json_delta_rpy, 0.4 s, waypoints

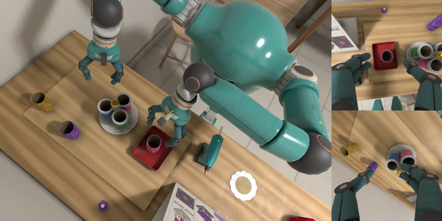R 480 -286 225, 27 -5 -96, -67 71 -22, 60, tips 0 -39 145, 12 38 147, -12 38 147. L 498 -28 204, 41 -5 -91, -13 -99 0, 72, tips 0 46 145, 12 -44 146, -12 -44 146. Base. Camera 671 33 812, -36 -14 -92, -60 79 12

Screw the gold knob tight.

{"right": {"position": {"x": -10.8, "y": -35.3, "z": 19.7}, "rotation": {"roll": -6.8, "pitch": -7.0, "yaw": 11.9}, "thumb": {"thumb_x": 0.0, "thumb_y": -0.2, "thumb_z": 0.0}, "index": {"index_x": 0.0, "index_y": 0.0, "index_z": -0.1}, "middle": {"middle_x": 0.0, "middle_y": 0.4, "middle_z": 0.0}}, "left": {"position": {"x": 0.3, "y": 0.1, "z": -0.1}, "grip": 0.58, "thumb": {"thumb_x": 0.0, "thumb_y": 0.3, "thumb_z": 0.0}, "index": {"index_x": 0.0, "index_y": -0.4, "index_z": 0.0}, "middle": {"middle_x": 0.0, "middle_y": -0.3, "middle_z": 0.0}}, "base": {"forward": 0.1, "left": 0.0, "turn_left": 0.0}}
